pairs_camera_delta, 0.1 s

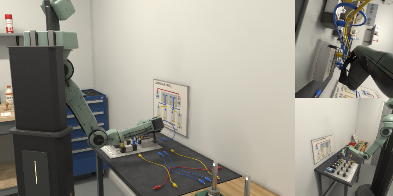R 7 217 1862, 30 29 91, -93 -12 35, 0, tips 22 42 129, 24 68 131, 8 54 75, -14 52 67. Base. Camera 651, 0 -98 -19

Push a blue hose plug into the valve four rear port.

position x=+1 y=+1 z=+1 rotation rx=+0.2 ry=+0.6 rz=-0.6 grip=-1 thumb thumb_x=+0 thumb_y=+7 thumb_z=-3 index index_x=+2 index_y=-8 index_z=-4 middle middle_x=+0 middle_y=+0 middle_z=+0 ring ring_x=+0 ring_y=+0 ring_z=+0 | base forward=+0 left=+0 turn_left=+0.0
